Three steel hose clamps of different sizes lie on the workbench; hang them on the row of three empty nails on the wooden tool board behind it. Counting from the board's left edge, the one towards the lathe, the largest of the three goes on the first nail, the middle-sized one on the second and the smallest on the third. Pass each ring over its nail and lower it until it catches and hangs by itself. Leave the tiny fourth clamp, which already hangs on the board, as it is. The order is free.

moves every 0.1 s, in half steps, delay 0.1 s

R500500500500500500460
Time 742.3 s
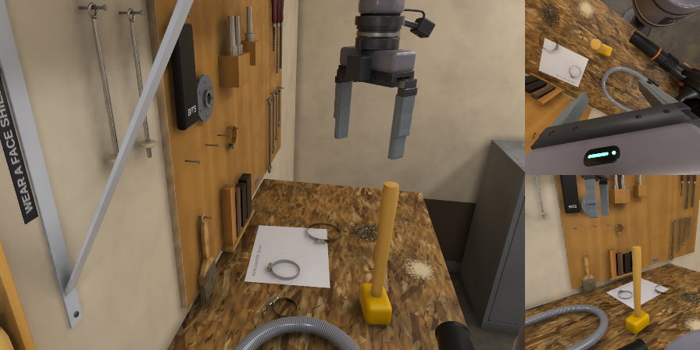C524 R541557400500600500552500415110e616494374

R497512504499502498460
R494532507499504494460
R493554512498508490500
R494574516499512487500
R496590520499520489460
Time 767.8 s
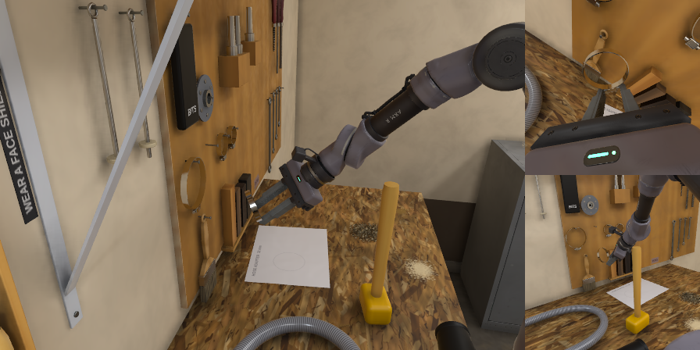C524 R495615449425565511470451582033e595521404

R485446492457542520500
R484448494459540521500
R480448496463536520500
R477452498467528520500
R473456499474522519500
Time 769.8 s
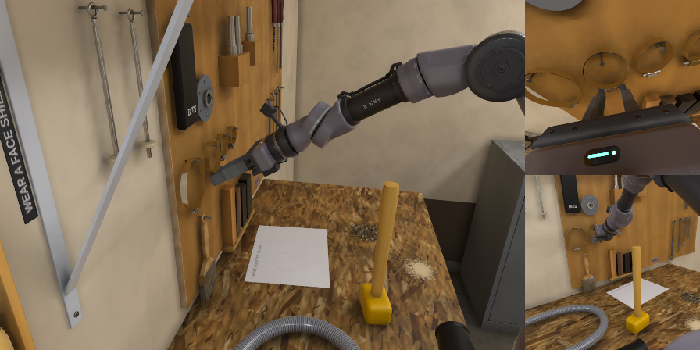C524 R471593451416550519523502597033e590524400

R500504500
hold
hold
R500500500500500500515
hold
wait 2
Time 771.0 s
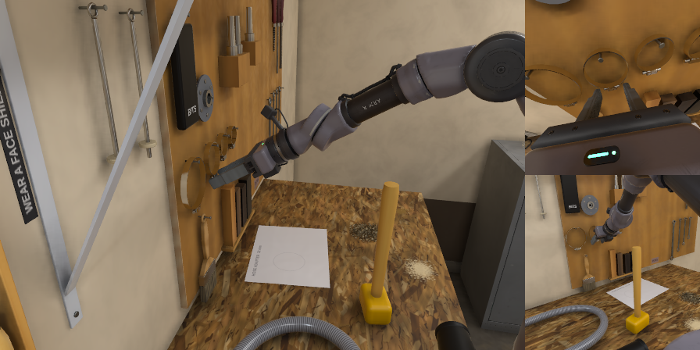C524 R472594451416550519523502597048e590525400

R559500485
R576500482500500500522
R586500480
R583502479
R576504482
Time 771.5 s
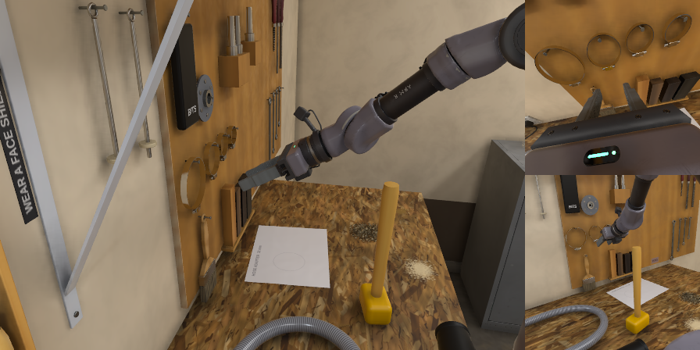C524 R490593446415549520523501597048e599513397

R559504485
R541502489
R523502493
hold
hold
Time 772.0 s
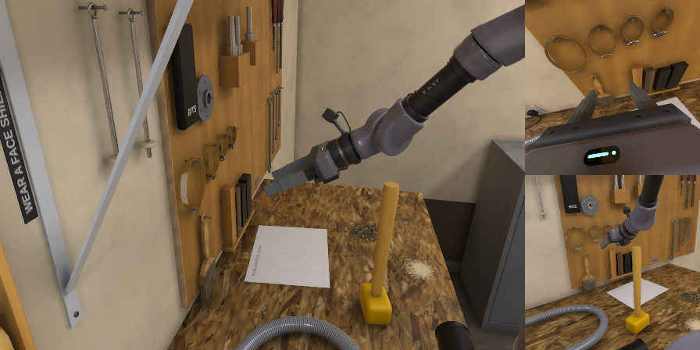C524 R502594444415550519523502597070e607506395

R500500500
hold
hold
hold
hold
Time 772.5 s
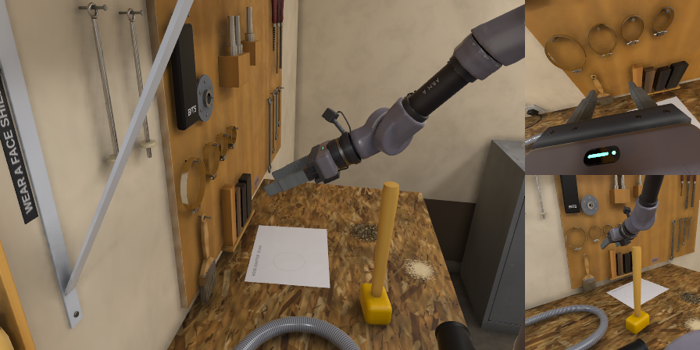C524 R502594444415550519523502597070e607506395

hold
hold
hold
hold
hold
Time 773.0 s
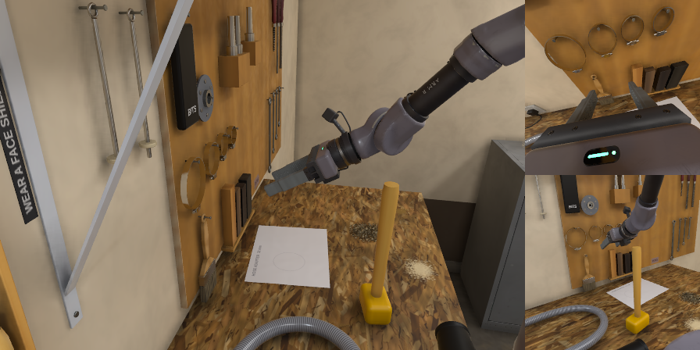C524 R502594444415550519523502597070e607506395

done
